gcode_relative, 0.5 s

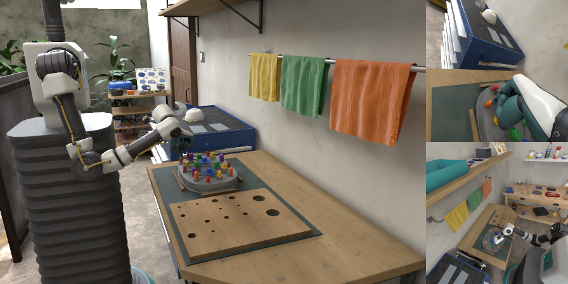R 408 -94 89, 5 6 -100, 65 76 8, 0, tips 21 44 81, 18 46 124, 6 44 75, -10 40 66, -22 39 60. Base. Camera 234 -1315 535, 24 92 -31, 97 -25 -2

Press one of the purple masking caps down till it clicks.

G91 G1 X17.3 Y-0.2 Z22.9 A0.0 B0.1 C0.0 S0.0
M100 (index) -0.2 0.5 -0.5
